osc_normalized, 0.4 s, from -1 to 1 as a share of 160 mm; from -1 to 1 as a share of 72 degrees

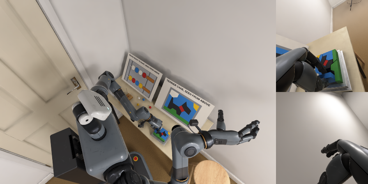R 560 -206 674, 89 44 -13, 46 -86 23, 96, tips 17 -13 122, 29 106 123, 6 107 125, -18 107 121. L 385 106 71, 1 -1 -100, -75 66 -1, 0, tips 17 -34 123, 24 -57 125, 6 -45 64, -14 -43 56. Base. Camera 157 -317 1249, 17 56 -81, 91 -40 -9

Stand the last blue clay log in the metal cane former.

[0.000, 0.000, 0.000, 0.000, 0.000, 0.000, -1.00, 0.000, 0.000, 0.000, 0.000, 0.000, 0.000, 0.000, 0.000, 0.000, 0.000, 0.000, 0.000, -0.002, 0.003, -0.062, 0.000, 0.000, 0.000, 1.00, 0.000, 0.000, 0.000, 0.000, 0.000, 0.000, 0.000, 0.000, 0.000, 0.000, 0.000, 0.000, 0.000, 0.000, 0.000]
